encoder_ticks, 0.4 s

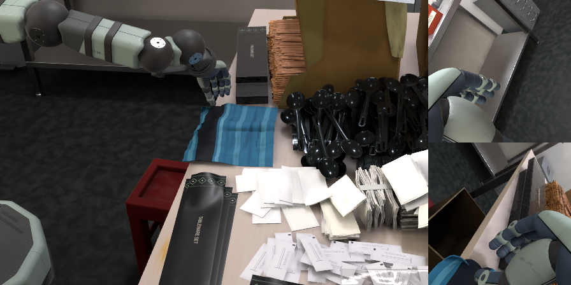R joints 110 69 -7 29 -48 -51 -52, 438 -686 32, 9 -13 -99, 92 38 4, 26, tips 13 20 104, 17 59 106, 3 59 105, -10 60 103. L joints 142 -5 47 89 46 -15 5, 552 -15 171, 0 0 -100, -100 0 0, 81, tips 13 10 103, 18 -89 104, 3 -89 105, -11 -90 102. Torso joints 575. Camera -459 -1480 725, 61 55 -56, 63 -77 -7
3301,2831,1964,2373,1503,1470,1453,26,13,20,104,17,59,106,3,59,105,-10,60,103,3661,1990,2581,3066,2567,1877,2104,81,13,10,103,18,-89,104,3,-89,105,-11,-90,102,575

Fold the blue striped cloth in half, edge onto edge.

3284,2831,1997,2374,1531,1466,1427,27,13,20,104,17,59,106,3,59,105,-10,60,103,3661,1990,2581,3065,2567,1877,2104,81,13,10,103,18,-89,104,3,-89,105,-11,-90,102,575
